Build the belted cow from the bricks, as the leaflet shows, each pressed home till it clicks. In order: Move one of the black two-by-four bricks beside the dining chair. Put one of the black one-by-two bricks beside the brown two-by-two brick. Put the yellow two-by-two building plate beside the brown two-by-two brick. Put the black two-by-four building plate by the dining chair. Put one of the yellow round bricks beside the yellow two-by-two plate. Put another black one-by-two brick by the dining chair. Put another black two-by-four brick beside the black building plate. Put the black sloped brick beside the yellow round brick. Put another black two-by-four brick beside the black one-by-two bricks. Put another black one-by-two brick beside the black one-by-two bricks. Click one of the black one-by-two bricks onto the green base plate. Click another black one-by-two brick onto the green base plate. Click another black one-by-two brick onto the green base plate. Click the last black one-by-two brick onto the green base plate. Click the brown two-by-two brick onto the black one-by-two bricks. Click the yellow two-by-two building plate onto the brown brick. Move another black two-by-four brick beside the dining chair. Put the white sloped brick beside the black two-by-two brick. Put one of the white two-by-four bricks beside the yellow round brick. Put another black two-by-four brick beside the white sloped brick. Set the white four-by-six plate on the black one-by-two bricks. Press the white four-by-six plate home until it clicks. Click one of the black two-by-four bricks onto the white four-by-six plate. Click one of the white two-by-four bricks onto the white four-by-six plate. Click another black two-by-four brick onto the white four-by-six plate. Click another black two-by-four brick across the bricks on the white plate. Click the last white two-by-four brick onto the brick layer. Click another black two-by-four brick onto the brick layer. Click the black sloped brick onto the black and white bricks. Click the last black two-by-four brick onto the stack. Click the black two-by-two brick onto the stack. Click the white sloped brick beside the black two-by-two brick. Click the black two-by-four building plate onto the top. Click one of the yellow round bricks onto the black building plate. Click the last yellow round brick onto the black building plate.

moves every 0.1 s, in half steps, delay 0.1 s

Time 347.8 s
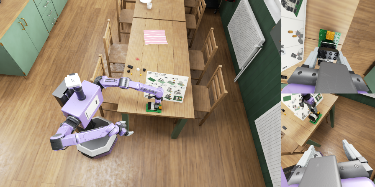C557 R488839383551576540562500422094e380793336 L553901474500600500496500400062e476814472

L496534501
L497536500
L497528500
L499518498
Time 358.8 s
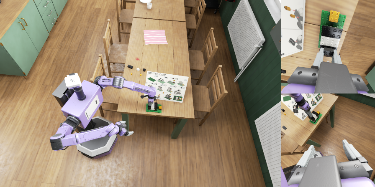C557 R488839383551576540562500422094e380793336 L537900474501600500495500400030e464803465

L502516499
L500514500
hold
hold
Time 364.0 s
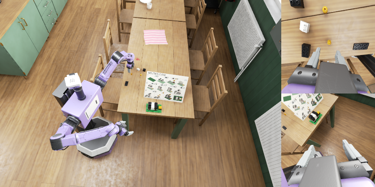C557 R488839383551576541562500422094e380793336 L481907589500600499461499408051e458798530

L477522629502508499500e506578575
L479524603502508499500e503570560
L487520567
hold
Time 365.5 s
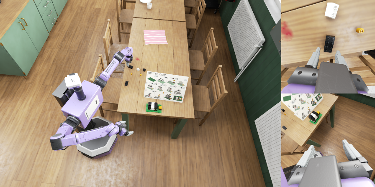C557 R488839383551576540562500422094e380793336 L477912614500600500456500410051e459813545

hold
L499512498
L500526497500500500495
L500536497
L500538500
L500538500
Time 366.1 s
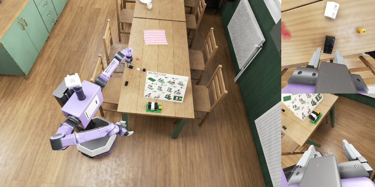C557 R488839383551576540562500422094e380793336 L477915614500600500455500410046e459814546

L500536500
L499526498
hold
hold
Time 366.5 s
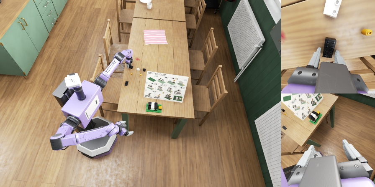C557 R488839383551576540562500422094e380793336 L477920614500600499456500410046e459817548

hold
L500500500500500500460
L500500500500500500460
L500500500500500500469
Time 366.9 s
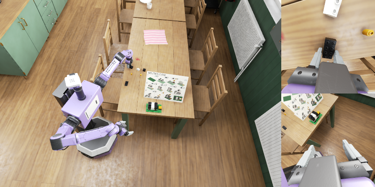C557 R488839383551576540562500422094e380793336 L477921614500600500456500410031e459817548

hold
L502496499
L502470496
L505444486500498500500
L511428452500496500500
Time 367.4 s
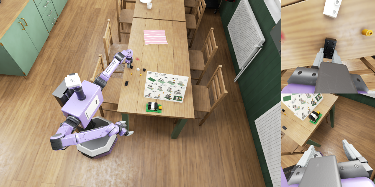C557 R488839383551576540562500422094e380794336 L477919614500600500455500410030e459817547

L519430411500492500500
L527442378500492500500
L532456359498490501500
L533466351498490501500e520434386
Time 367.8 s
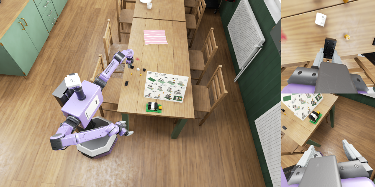C557 R488839383551576540562500422094e380793336 L480909601501600501459501409030e460806538

L534472348498490501500
L534472348498490501500
L533472346498490501500
L533472346498490501500
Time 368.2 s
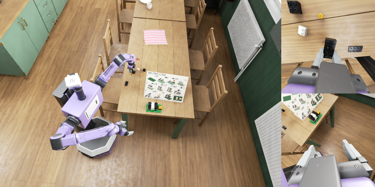C557 R488839383551576540562500422094e380793336 L485904578500600501464501407030e463796520

L533472346498490501500
L534474348498488501500e482472379
L535474347498488501500e477480378
L535474347498490501500e472486379
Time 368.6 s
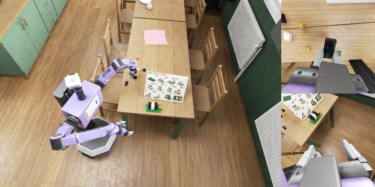C557 R488839383551576540562500422094e380793336 L491899552500600501470501405030e460789496

L535472347497490500500e463490383
L537472348497490500500
L543474351497488500500
L556476354498488501500
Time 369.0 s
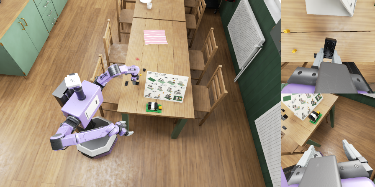C557 R488839383551576540562500422094e380793336 L497895528500600501476501403030e454788478

L567480358498488501500
L581482365498490501500e485512454
L595486372497490500500e500508483
L606488381497488500500e518514494
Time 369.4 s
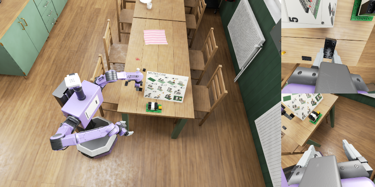C557 R488840383551576540562500422094e380793336 L508892508499600501481501402030e451790469

L615490390499488498500e535520504
L624492398499488498500e550528507
L628494405499488498500e560540507
L631494408499490498500e570554503
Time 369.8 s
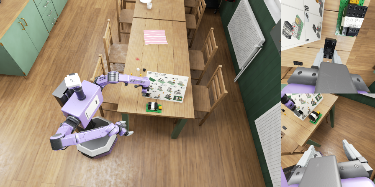C557 R488839383551576540562500422094e380793336 L526890491499600501488501401030e457794469

L632496412499490498500e573566501
L627500416499490498500e573574501
L614508425499490498500
L585528444
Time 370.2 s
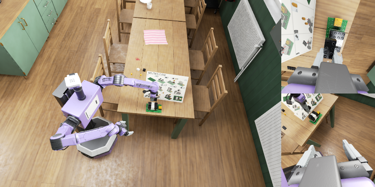C557 R488839383551576540562500422094e380793336 L543890480499600501492500400030e465801469

L555542464
L528540481
L512524493499498498500
hold
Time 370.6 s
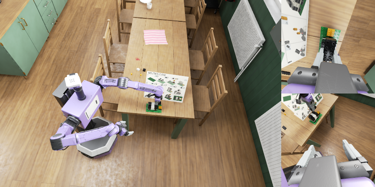C557 R488839383551576540562500422094e380793336 L552896474499600500495500400030e474811470

L502502499
hold
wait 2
L500512500
L500524500
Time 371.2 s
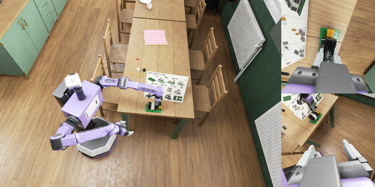C557 R488839383551576540562500422094e380793336 L552896474500600500495500400030e474812470

L502536499
L502538499
L502530499
L500518500
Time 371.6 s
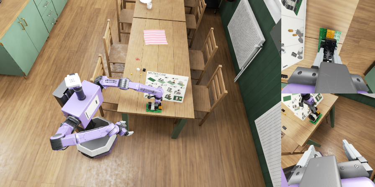C557 R488839383551576540562500422094e380793336 L552901473500600500495500400030e475814469

hold
L500504500
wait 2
L500506500
L500510500
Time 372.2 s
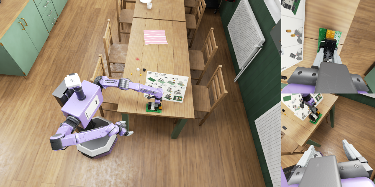C557 R488839383551576540562500422094e380793336 L552903473500600500495500400030e476815469

L500514500
L500520500
L500524500
L500526500
hold
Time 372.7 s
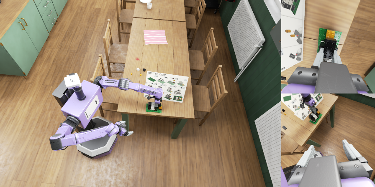C557 R488839383551576540562500422094e380793336 L552903473500600500495500400030e476815469

hold
hold
L500512500
L500502500
L500500500
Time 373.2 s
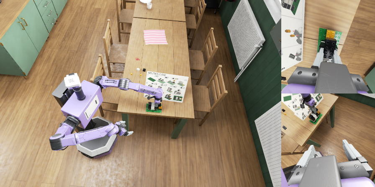C557 R488839383551576540562500422094e380793336 L552903473500600500495500400030e476815469

L500500500500500500510
L500500500500500500509
hold
hold
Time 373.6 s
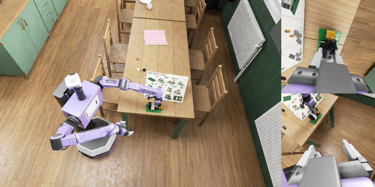C557 R488839383551576540562500422094e380793336 L552903473500600500495500400039e476815469

L500494500
L500470500
L494444505500500500512e485474496
L471428524500502500500
L439428548
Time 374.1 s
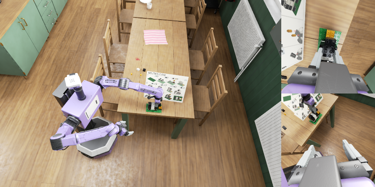C557 R488839383551576540562500422094e380793336 L552900473500600500495500400048e475813470

L411444571500504500500
L393464584
L384478591500504500500e430426510
L380486594500504503500e431434511
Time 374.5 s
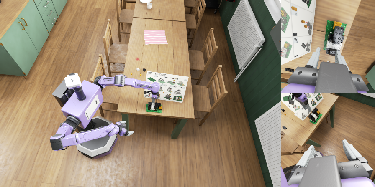C557 R488839383550576541562500422094e380793336 L542891482501600500494500400051e466801470

L379486595501506502500
L380486597
L381488598501506502500
L385490603e445456531
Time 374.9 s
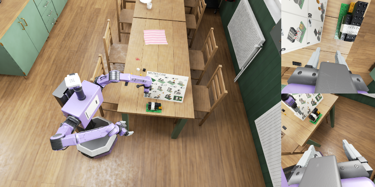C557 R488839383550576541562500422094e380793336 L524888497501600500491500400051e455791472

L396496612500506503500e460464540
L411504621e480474550
L436512632501506502500e503484568
L457520639501506502500e524494579
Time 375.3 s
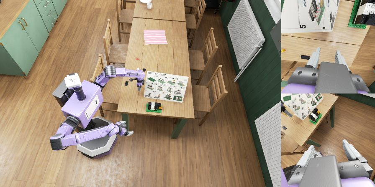C557 R488839383551576541562500422094e380793336 L506887516500600500488500401051e448784481

L480528647e542506591
L498532648500504500500e553518598
L514536649501504502500
L525540648503506500500
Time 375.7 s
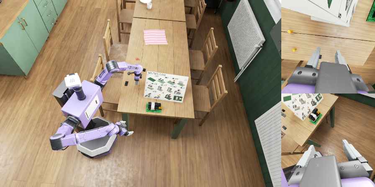C557 R488839383551576541562500422094e380793336 L503890535500600499486499401051e452784491

L534542647503506500500
L540544645
L545544644502504499500
L547544644502504499500
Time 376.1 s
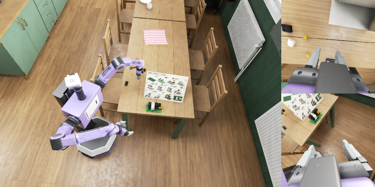C557 R488839383551576541562500422094e380793336 L508897560500600499483499402051e464794512

L547544644502504499500e541590602
L546544643502504499500
L546544643502504499500
L545542638502504499500
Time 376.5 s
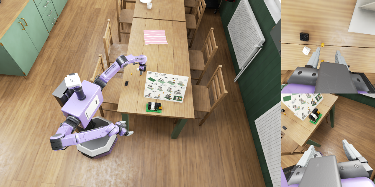C557 R488839383551576540562500422094e380793336 L516904581499600499480499402051e469809529

L538544621503504498500
L528542599
L518530564
L509516536
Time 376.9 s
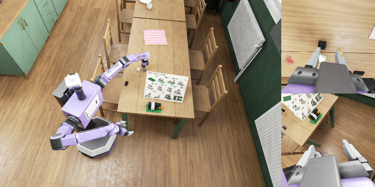C557 R488839383551576540562500422094e380793336 L522910599500600499478499402051e471826541

L504506515502500499500
hold
hold
hold
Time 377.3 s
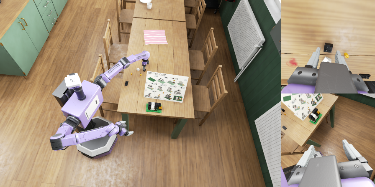C557 R488839383551576540562500422094e380793336 L523912602500600500478500402051e470828542

L500514500
L499526498500500500495
L499536498
L500538500
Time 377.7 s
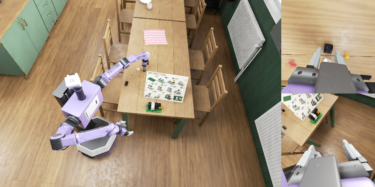C557 R488839383551576540562500422094e380793336 L523914602500600500478500402046e471829543

L500538500
L500536500
L498526501
hold
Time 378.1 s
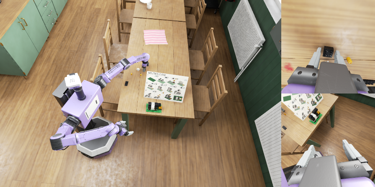C557 R488839383551576540562500422094e380793336 L523920602500600500478500402046e471833543

L500504500
hold
L500500500500498500460
L500500500500498500460
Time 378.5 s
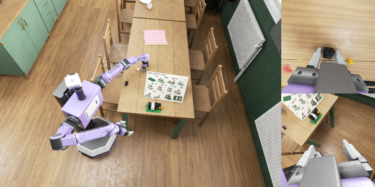C557 R488839383551576540562500422094e380793336 L523921602500600500478500402031e471834543

L500500500500500500469
hold
L499494498
L499470496
L498442487
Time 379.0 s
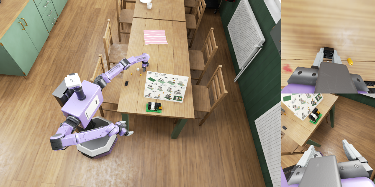C557 R488839383551576540562500422094e380793336 L523920602500600500478500402030e471833543

L488424454500498500500
L472420419e499374428
L461428387501496502500
L451436370501494502500
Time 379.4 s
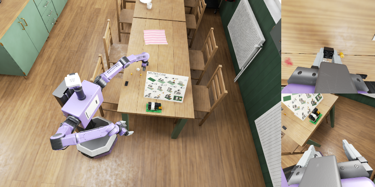C557 R488839383551576540562500422094e380793336 L520909592501600500479500402030e471817535

L447444362
L445450359498494501500
L447452358
L448454357498496501500
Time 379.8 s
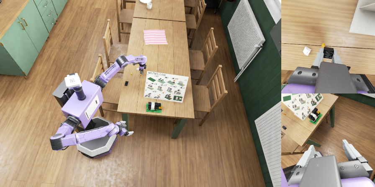C557 R488839383550576540562500422094e380793336 L512901571501600501482501402030e466798518

L450454355498496501500e451426387
L450454355500494503500
L451454354
L457456352498496501500
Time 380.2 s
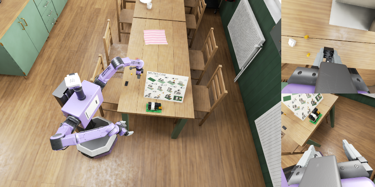C557 R488839383550576540562500422094e380793336 L506894552501600501484501401030e460790505

L476460351498496501500
L497466348498494501500
L523474351e467500405
L549482354497494502500e484512415
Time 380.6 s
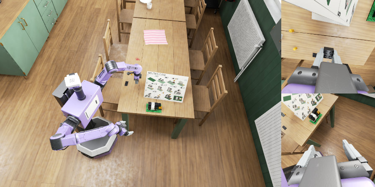C557 R488839383551576540562500422094e380793336 L502888529501600501487501401030e450783488

L572490362
L589496369498496501500
L604502378498496501500
L613506384498494501500
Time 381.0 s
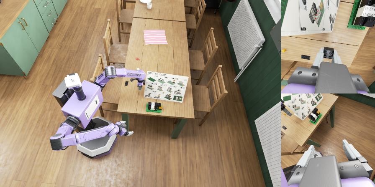C557 R488839383551576540562500422094e380793336 L514886506500600501490501401030e450787474

L619510389e561552472
L623512394499496498500e567558475
L624514395499496498500e570566480
L624514398499496498500e573572488
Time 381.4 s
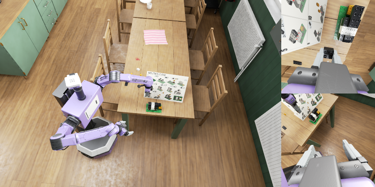C557 R488839383551576540562500422094e380793336 L533887490500600501493501400030e460795470

L616518404497496500500e572576494
L603524414497496500500
L577540436
L551550457499498498500
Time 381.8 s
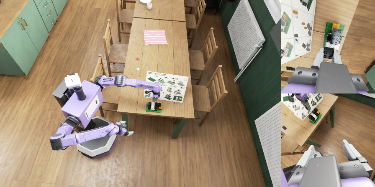C557 R488839383551576540562500422094e380793336 L549890477499600500495500400030e470807470

L525544477
hold
L502512496
hold
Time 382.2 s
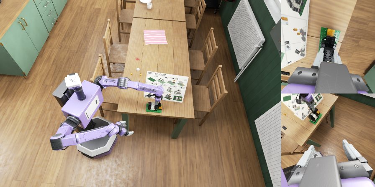C557 R488839383551576540562500422094e380793336 L552895474500600500495500400030e473811469

hold
L500502500
hold
hold
hold
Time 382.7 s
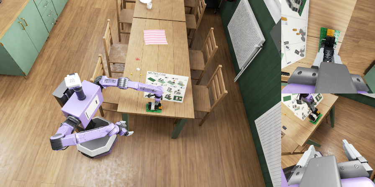C557 R488839383551576540562500422094e380793336 L552895474500600500495500400030e474811469

hold
L500502500
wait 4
L499506498
L499514498
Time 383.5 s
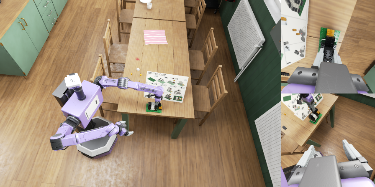C557 R488839383551576540562500422094e380793336 L552896474500600500495500400030e474811469

L499516498
L499512498
hold
hold
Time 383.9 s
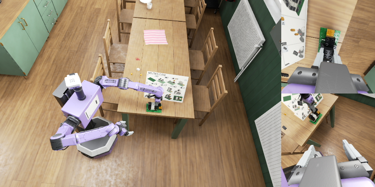C557 R488839383551576540562500422094e380793336 L552898473500600500495500400030e474812469

L500502500
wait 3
L500506500
L500510500
L500514500
L500520500
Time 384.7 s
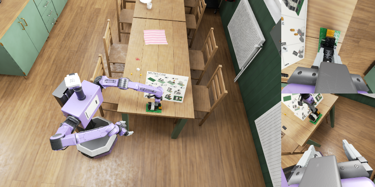C557 R488839383551576540562500422094e380793336 L552898473500600500495500400030e474812469

L500524500
L500526500
L500524500
hold
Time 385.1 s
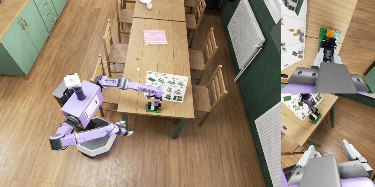C557 R488839383551576540562500422094e380793336 L552899473501600500495500400030e474813469

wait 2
L500512500
L500502500
L500500500
L500500500501500502510
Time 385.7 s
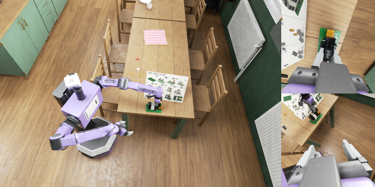C557 R488839383551576540562500422094e380793336 L552899473501600500495500400030e474813469

L500500500500500500509
hold
hold
L500494500
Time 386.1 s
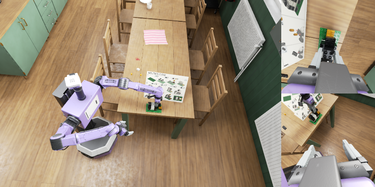C557 R488839383551576540562500422094e380793336 L552899473500600500495500400039e474812469

L498472501
L494446505500498500512
L469434525500492500500
L443438550500486500500e450436497
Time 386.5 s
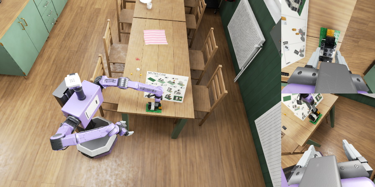C557 R488839383550576540562500422094e380793336 L552894474500600500496500400051e473811469

L415460573500478500500e441432494
L398480588500474500500e436436495
L390498594501472502500e439442498
L386504598501470502500e442448503
